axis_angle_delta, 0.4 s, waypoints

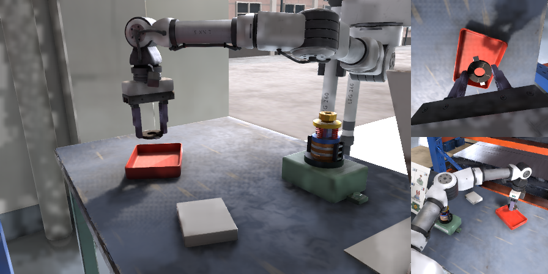R 788 -332 96, 0 0 -100, 95 -30 0, 53. Base. Camera 1257 249 311, -72 -63 -30, -65 76 -3

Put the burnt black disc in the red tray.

position: -0.6 -0.1 -2.3; rotation: -0.51 -0.78 0.37 0.2; gripper: 4.8
base: 0.0 0.0 0.0
